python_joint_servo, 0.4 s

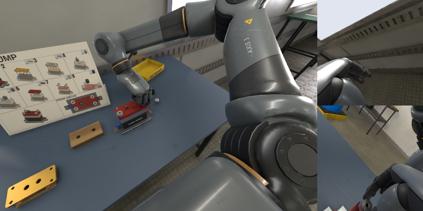R joints 111 61 -112 94 -47 103 24, 430 -158 940, 0 1 -100, -95 -31 -1, 7, tips 16 30 123, 25 61 125, 6 44 64, -13 41 57. L joints -35 59 64 135 61 -101 45, 313 566 1011, 0 1 -100, -70 -71 -1, 96, tips 17 13 122, 29 -106 123, 6 -107 125, -18 -107 121. Torso joints 531. Base. Camera 118 -41 1284, 57 -35 -74, -52 -85 0
right.servo_j([1.938, 1.058, -1.947, 1.641, -0.821, 1.804, 0.427])
right.gripper.move(0.007)
right.move_thumb(0.016, 0.030, 0.123)
right.move_index(0.025, 0.061, 0.125)
right.move_middle(0.006, 0.044, 0.064)
right.move_ring(-0.013, 0.041, 0.057)
left.servo_j([-0.617, 1.037, 1.124, 2.348, 1.057, -1.763, 0.778])
left.gripper.move(0.096)
left.move_thumb(0.017, 0.013, 0.122)
left.move_index(0.029, -0.106, 0.123)
left.move_middle(0.006, -0.107, 0.125)
left.move_ring(-0.018, -0.107, 0.121)
torso.move(0.531)
base.move(0.000, 0.000, 0.000)

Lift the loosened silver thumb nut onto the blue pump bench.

right.servo_j([2.075, 1.025, -1.932, 1.854, -1.225, 1.823, -0.264])
right.gripper.move(0.000)
right.move_thumb(0.019, 0.046, 0.118)
right.move_index(0.023, 0.046, 0.119)
right.move_middle(0.006, 0.045, 0.064)
right.move_ring(-0.013, 0.043, 0.057)
left.servo_j([-0.616, 1.038, 1.125, 2.349, 1.057, -1.764, 0.779])
